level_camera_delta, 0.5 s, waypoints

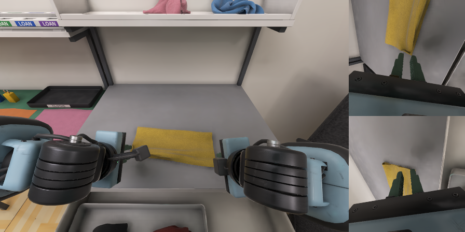R 132 357 212, -1 81 59, 8 58 -81, 17. L -136 349 233, 6 77 64, -7 64 -76, 17. Base. Head 0 42. Camera 523, 0 67 74, 100 0 0

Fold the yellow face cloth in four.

R533470506476461483507 L473463495473500503508 B500500500
